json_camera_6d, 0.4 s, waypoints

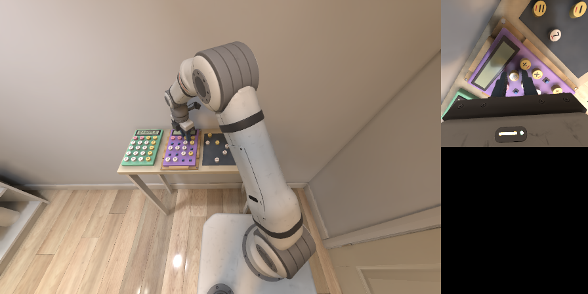R -169 -52 778, 0 61 79, 71 56 -43, 28. Camera 628, 0 -62 -79
{"arm": {"position": [-0.169, -0.052, 0.778], "rotation": [0.706, -0.561, 0.433, 0.709, 0.563, -0.426], "gripper": 0.028}}

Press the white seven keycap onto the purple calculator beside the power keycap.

{"arm": {"position": [-0.147, -0.063, 0.759], "rotation": [0.773, -0.499, 0.392, 0.634, 0.613, -0.471], "gripper": 0.028}}
